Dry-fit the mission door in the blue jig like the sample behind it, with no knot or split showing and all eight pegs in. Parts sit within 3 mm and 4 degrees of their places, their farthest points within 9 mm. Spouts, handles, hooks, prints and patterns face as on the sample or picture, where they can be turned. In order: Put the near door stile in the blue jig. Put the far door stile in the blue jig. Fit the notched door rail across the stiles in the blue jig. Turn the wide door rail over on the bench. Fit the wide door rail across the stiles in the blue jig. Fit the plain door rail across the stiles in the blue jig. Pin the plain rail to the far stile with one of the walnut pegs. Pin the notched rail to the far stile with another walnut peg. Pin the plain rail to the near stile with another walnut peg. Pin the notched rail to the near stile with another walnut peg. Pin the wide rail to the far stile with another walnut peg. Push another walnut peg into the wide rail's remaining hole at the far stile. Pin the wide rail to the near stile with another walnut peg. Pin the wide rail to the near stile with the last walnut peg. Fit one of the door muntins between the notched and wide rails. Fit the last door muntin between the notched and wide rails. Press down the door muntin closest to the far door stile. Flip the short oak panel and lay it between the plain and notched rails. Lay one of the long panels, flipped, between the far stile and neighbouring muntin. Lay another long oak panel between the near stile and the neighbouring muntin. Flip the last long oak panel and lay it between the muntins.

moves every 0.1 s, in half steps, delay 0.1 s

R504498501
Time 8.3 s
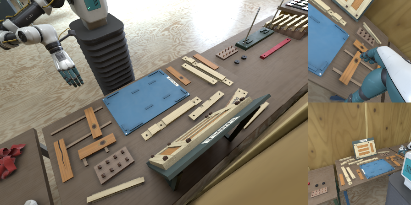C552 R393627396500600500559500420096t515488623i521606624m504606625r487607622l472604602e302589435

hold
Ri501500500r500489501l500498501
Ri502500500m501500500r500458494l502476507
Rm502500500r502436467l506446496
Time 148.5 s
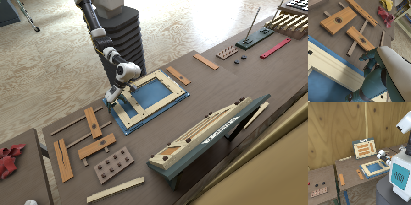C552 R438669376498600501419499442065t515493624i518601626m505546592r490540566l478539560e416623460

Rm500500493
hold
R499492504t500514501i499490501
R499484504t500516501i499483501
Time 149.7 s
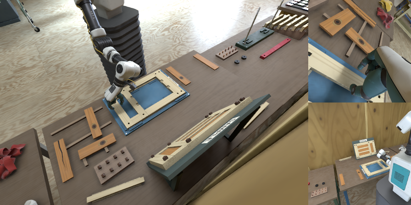C552 R438667377498600501419499442022t515520625i515570625m506544574r490540566l478539560e416623459

Rt501501499i501497499 B496490508
Rt501511497i502487497m500500498r500500498l501500498 B495485513
Rt500504499i500496499m500500499r499500500l501500500 B493479518
Rt501515497i501488497m500500498r500500498l501500498 B491475522
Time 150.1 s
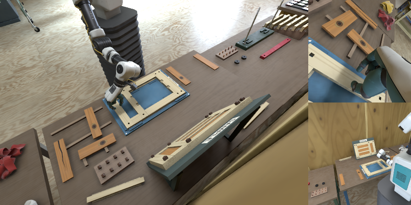C552 R438666375498600501421499439009t515529623i516561624m506544573r490540565l479539559e414623457

Rt500498502i499506502m500500501r500500501l500500501 B489470526
Rt500503500i500497500m500500501r501500500l500500499 B489467529
Rt499493502i499508502r500500501l500500501 B488464533
Rm500500501r500500501 B487461535
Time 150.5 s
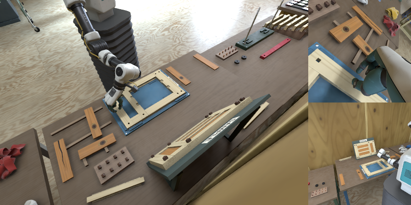C552 R440667369498600501426499432004t515533624i516559624m506544574r490540565l479539559e409623448

B486458538
B485455539
B485454540
B484454541
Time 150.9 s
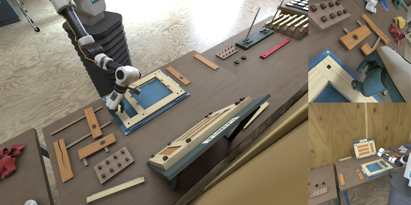C552 R443667362498600501433499426010t515529624i515565625m506544574r490540566l479539560e405623440

B485454541
B485455540
B486456538
B486458537
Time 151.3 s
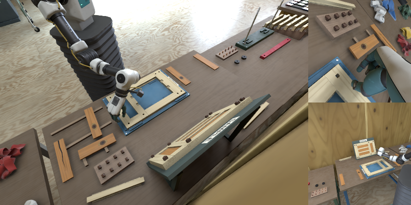C552 R447667355498600501442499418011t515529624i515565625m506544575r490540566l479539560e400623428

B486460536
B487463533
B488466530
B490471526
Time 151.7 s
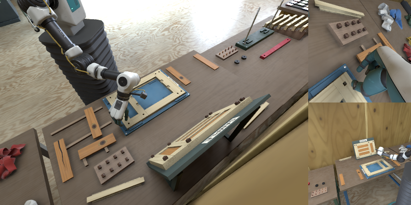C552 R452667349498600500451499413011t515529624i515565625m506544575r490540566l479539560e397623416

B491475522
B493479518
B495485513
B496490509
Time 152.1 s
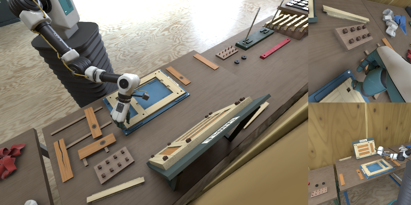C552 R454667346498600500456499410011t515529624i515565625m506544575r490540566l479539560e396623409

B498495505
hold
hold
hold
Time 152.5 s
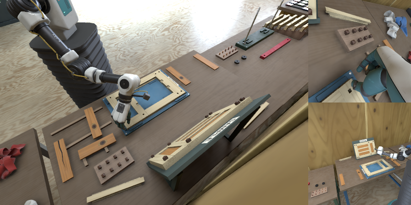C552 R455666345498600500458499409011t515529624i515565625m506544575r490540566l479539560e396623407

hold
hold
hold
hold
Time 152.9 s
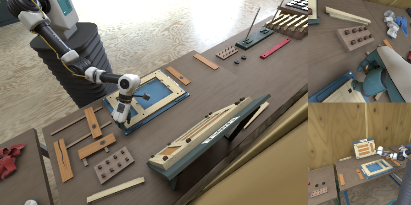C552 R455667345497600500458499409011t515529624i515565625m506544575r490540566l479539560e396623407

hold
R492496488500492500500
R486494468500482500500
R474496439500468498500
R466496419500456498500
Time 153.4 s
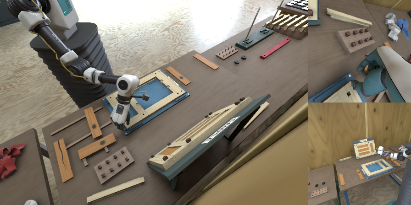C552 R454666341497600500465499406011t515529624i515565625m506544575r490540566l479539560e391624403

R459496399500446498500
R455496388498440498500
R454496383500438498500
R454496382500436498500
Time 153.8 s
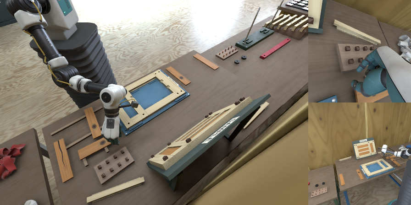C552 R447667323498600500496500400011t515529624i515565625m506544575r490540566l479539560e380622392

R456494384501436496500
R453496385501436496500
R459494399500444498500
R466496419498458498500
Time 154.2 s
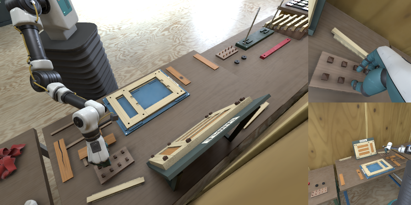C552 R438667297499600501543501410011t515529624i515565625m506544575r490540566l479539560e368610374

R480502451498474498500
R489510477498486498500
R495508497
R497502503
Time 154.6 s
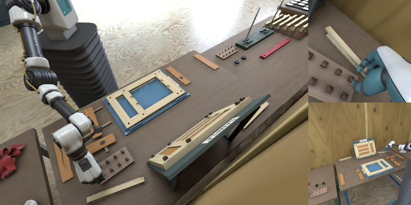C552 R434668288500600500557500418011t515529624i515565625m506544575r490540566l479539560e371606371

hold
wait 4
R499496506
hold
hold
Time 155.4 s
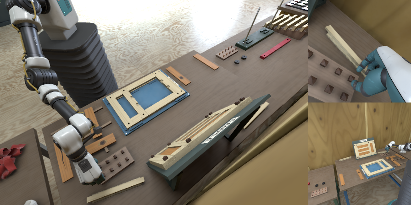C552 R434669288500600500558500418011t515529624i515565625m506544575r490540566l479539560e372606372

hold
R497510505
R494524507500502502500
R496532507
R499526506
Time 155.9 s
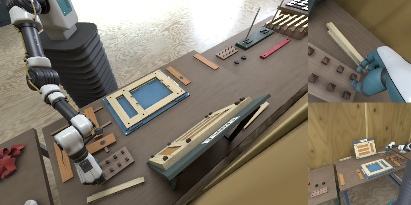C552 R434672288500600500557500418011t515529624i515565625m506544575r490540566l479539560e373607372

R499514506500500500500
R497502505
hold
hold
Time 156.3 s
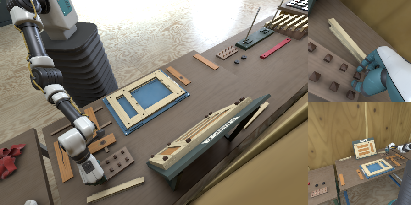C552 R434676288500600500557501418011t515529624i515565625m506544575r490540566l479539560e376607374

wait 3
R497492503
hold
hold
R499496506
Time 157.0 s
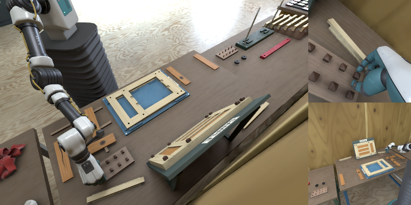C552 R433675288500600500557500418011t515529624i515565625m506544575r490540566l479539560e376607373

hold
Rt500506500i500496500
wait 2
Rt500505500i500496500
Rt500505500i500496500
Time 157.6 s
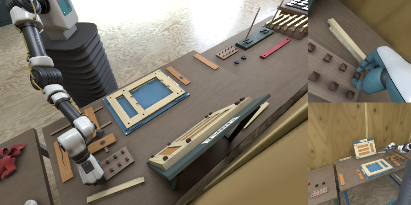C552 R434675288500600500557500418004t515534625i516561625m506544574r490540566l479539560e376607373

Rt500503499i500498499
Rt501507497i501494497m500500498r500500498l500500499
Rt502511496i502489496m500500497r500500497l501500497
R497490503t502512496i502488496
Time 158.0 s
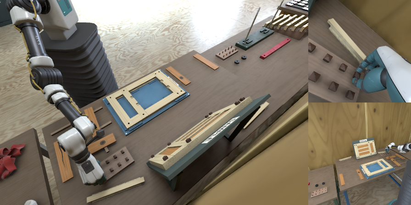C552 R434675288500600500557500418002t515535625i516560625m506544574r490540566l479539559e376607373

R497482503m500500497r500500497
R497474503t501512496m500500497r500500497l501500497
R497470505m500500497
R499460506m500500497r500500497
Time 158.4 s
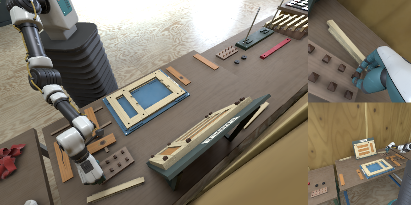C552 R433673288500600500557500418001t515536624i516559625m506544570r490540562l479539556e374607373

R500448510m500500497r500500497l500500498
R507448526
R515462552m500500497r500501497l500501498
R525480583498500498500
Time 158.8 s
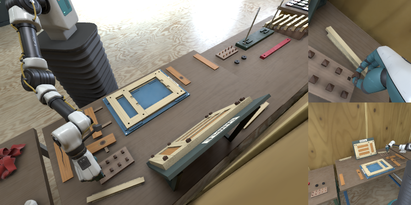C552 R434665290500600500557500418001t515536624i516560625m506544567r491540559l479539553e367607371

R534490608
R539496623498498498500m500501497r499501499l500501499
R544496628
R543498630498498500500
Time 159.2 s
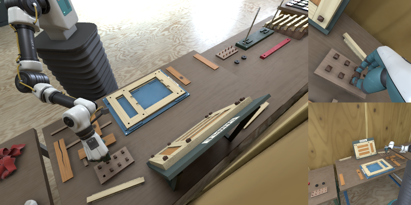C552 R440663309501600498557498418001t515536624i516560625m507544565r490541557l479540552e357612374

R543498630498500500500r500502499l500501499
R542498628498500498500
R542498626498500498500
R537498612
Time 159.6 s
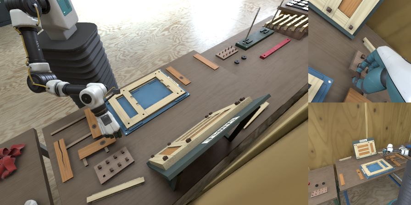C552 R448663334502600497558496418002t515536624i516560625m507545563r490543556l478541551e358623386

R529502592498498500500
R519510562
R510522531
R502522509
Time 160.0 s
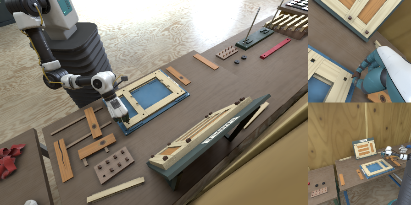C552 R454664353503600495558495419002t515536624i516560625m507545563r490543556l478542551e363632401

hold
hold
hold
hold
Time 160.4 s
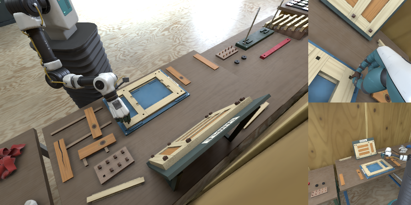C552 R454667353503600496558495419002t515536624i516560625m507545563r490543556l478542551e364633403

hold
hold
R502500500
hold
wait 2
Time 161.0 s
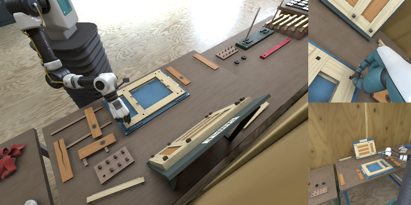C552 R455667353503600496558495419002t515536624i516560625m507545563r490543556l478542551e364633403

R500500502500504500500
R500506502500506500500
R500510502500506500500
R500510502500504500500
R500508502
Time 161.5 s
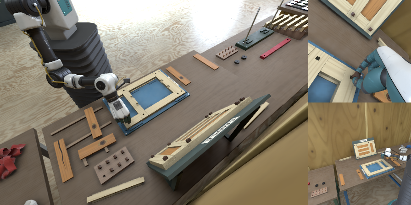C552 R455669353502600496556495417002t515536624i516560625m507545563r490543556l478542551e365633404

R499508504
R499508504
R497510503
R498510502
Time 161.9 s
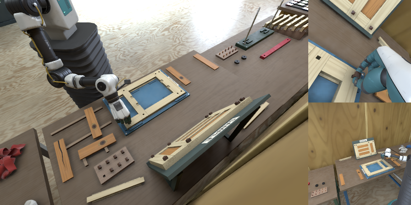C552 R455670353503600496555495417001t515536624i516560625m507545563r490543556l478542551e365633404

R498508502
hold
hold
R500502502t501506498i501495498
R500496502t500499500i500499500
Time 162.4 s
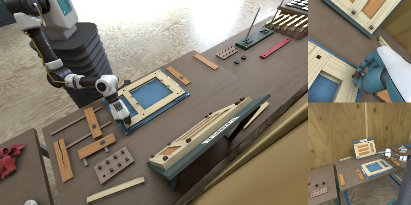C552 R455671353503600495555495417001t515536624i516560625m507545563r490543556l478542551e365633405

R500490502t500498500i500502500
R500482502t500498500i500502500
R500476502
R500474500
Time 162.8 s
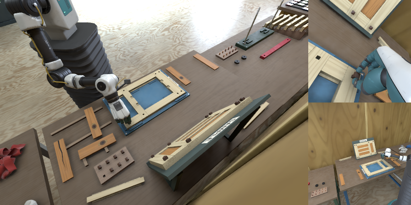C552 R455669353502600496555495417005t515533624i516562625m507545563r490543556l478542551e365633404

R500482500t500498500i500499500m500500501r500500501l500500501
Ri499500500m500499505r500498504l500499503
Rt500497500m500499504r500499503l501497504
Ri500501500m500499507r500498506l501498505
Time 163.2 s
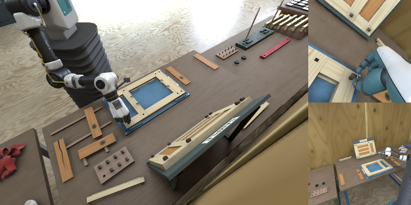C552 R455667353503600496555495417006t514532624i515562625m507544565r490542558l478541552e365633403

Rr500499505l500499503
Rt500504501i500497501m500500507r500499506l500500505
Ri500497501
Rt501505500i500496500
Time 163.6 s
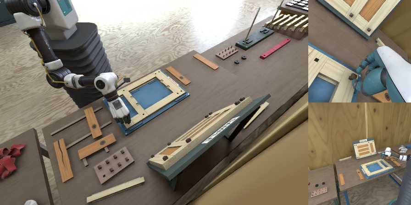C552 R455667353503600496555495417006t514532625i515562626m507544572r490540564l478539558e365633403

Rt501506500i501494500
Rt501506500i501494500
Rt500505500i501495500
Rt500506499i501494499
